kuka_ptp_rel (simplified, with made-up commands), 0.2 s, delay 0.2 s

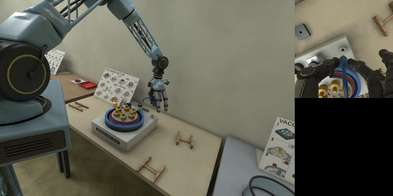R joints -47 52 -35 97 38 44 85, 711 253 200, 0 -4 -100, -2 -100 4, 15, tips 0 -21 175, 30 95 176, 0 17 177, -30 96 176. Torso joints 647. Base. Camera 162 -456 630, 52 75 -41, 85 -51 13

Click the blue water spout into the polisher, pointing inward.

PTP_REL {A1 -0.20, A2 0.57, A3 -0.31, A4 0.04, A5 0.89, A6 0.06, A7 2.42}
GRIP(0.4)
